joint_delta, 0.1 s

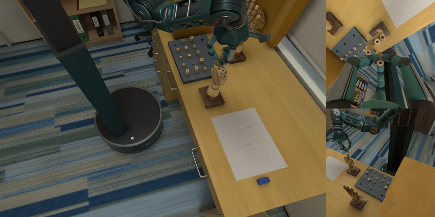R joints 75 42 81 45 -109 125, 283 -454 1039, 3 8 -100, -100 -4 -3, 12, tips 0 -15 151, 11 7 152, -13 7 152. Torso joints 753. Base. Camera -136 -719 1512, 26 41 -87, 81 -59 -3

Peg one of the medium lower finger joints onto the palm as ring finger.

R481522428486547470488t500509496i487493493m513493493 B500500500
